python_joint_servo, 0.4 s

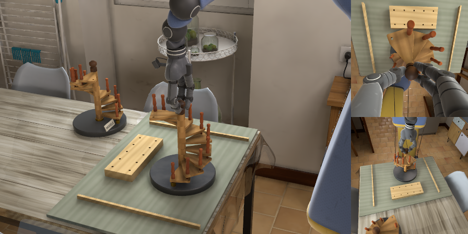R joints 129 16 -124 110 -60 28 -101, 693 -20 1047, 0 -6 -100, 19 -98 6, 14, tips 0 -18 176, 15 19 178, -15 17 178. Torso joints 651. Base. Camera -166 1087 1735, 55 -69 -46, -79 -61 -3
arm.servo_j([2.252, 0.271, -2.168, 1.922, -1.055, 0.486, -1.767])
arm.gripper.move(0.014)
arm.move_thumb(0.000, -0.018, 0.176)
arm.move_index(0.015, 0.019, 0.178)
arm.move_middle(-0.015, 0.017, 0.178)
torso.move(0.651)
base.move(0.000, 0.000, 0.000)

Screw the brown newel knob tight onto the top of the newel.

arm.servo_j([2.179, 0.310, -2.085, 1.879, -1.152, 0.505, -0.984])
arm.gripper.move(0.000)
arm.move_thumb(0.000, -0.009, 0.172)
arm.move_index(0.015, 0.010, 0.175)
arm.move_middle(-0.015, 0.011, 0.175)
